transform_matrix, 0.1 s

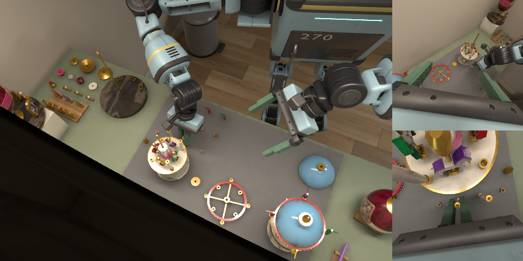R 403 -448 77, 32 -11 -94, -33 -94 0, 11. L 477 -208 367, 26 -72 -64, -94 -34 0, 110. Base. Camera 791 -258 1051, -39 -14 -91, -14 99 -9
right matrix: 0.887 -0.330 0.323 0.403 -0.311 -0.944 -0.110 -0.448 0.342 -0.003 -0.940 0.077; gripper: 0.011
left matrix: 0.211 -0.942 0.262 0.477 -0.602 -0.336 -0.724 -0.208 0.770 -0.005 -0.638 0.367; gripper: 0.110
base: 0.000 0.000 0.000

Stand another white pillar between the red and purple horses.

right matrix: 0.886 -0.330 0.325 0.402 -0.311 -0.944 -0.110 -0.449 0.343 -0.004 -0.939 0.100; gripper: 0.007
